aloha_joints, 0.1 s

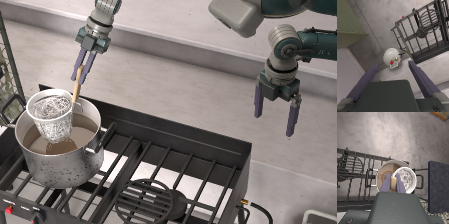R joints 68 37 -61 79 47 -79 9, 525 -239 396, 51 -9 -85, 35 -88 31, 11. L joints 90 59 -76 97 92 -104 38, 349 282 452, 0 0 -100, 0 -100 0, 80. Torso joints 746. Camera 1159 787 1375, -50 -53 -69, -71 71 -3
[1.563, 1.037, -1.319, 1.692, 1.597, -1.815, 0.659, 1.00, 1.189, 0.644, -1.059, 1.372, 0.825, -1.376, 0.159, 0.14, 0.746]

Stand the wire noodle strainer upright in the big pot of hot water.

[1.563, 1.036, -1.319, 1.691, 1.596, -1.814, 0.659, 1.00, 1.094, 0.626, -1.084, 1.302, 0.757, -1.251, 0.162, 0.00, 0.746]
